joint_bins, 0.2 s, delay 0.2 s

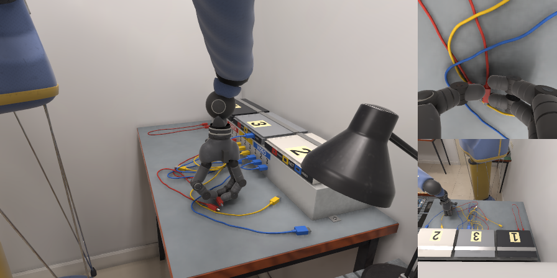R joints 78 87 -111 123 -69 -18 150, 387 -579 21, -10 -6 -99, 89 -45 -6, 3, tips 0 -15 156, 15 10 161, -15 13 161. Torso joints 852. Camera -112 -1038 464, 66 66 -36, 70 -71 -1

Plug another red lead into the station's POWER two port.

136 124 140 139 109 132 117 0 128 128 128 128 128 128 128 128 128 128
